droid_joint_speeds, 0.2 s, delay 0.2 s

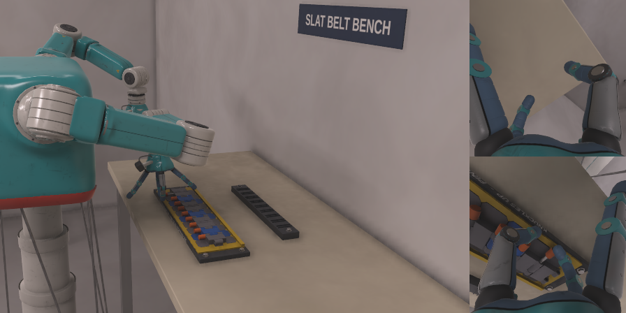R joints 75 8 -77 95 71 -94 14, 325 48 32, 4 -7 -100, 7 100 -7, 27, tips 0 -21 123, 92 0 113, 0 20 123, -96 0 109. L joints 77 99 -89 130 -89 68 -132, 323 399 106, 1 0 -100, -100 -1 -1, 62, tips 0 37 123, 97 0 108, 0 -38 123, -96 0 108. Torso joints 471. Base. Camera 8 -1377 586, 34 90 -29, 94 -35 3

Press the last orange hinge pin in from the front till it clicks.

[0.01, 0.00, 0.01, -0.03, 0.00, 0.01, -0.03, 0.78, 0.000, 0.000, 0.000, 0.000, 0.000, 0.000, 0.000, 0.000, 0.000, 0.000, 0.000, 0.000, 0.00, 0.00, 0.00, 0.00, 0.00, 0.00, 0.00, 0.51, 0.000, 0.000, 0.000, 0.000, 0.000, 0.000, 0.000, 0.000, 0.000, 0.000, 0.000, 0.000, 0.000, 0.000, 0.000, 0.00]
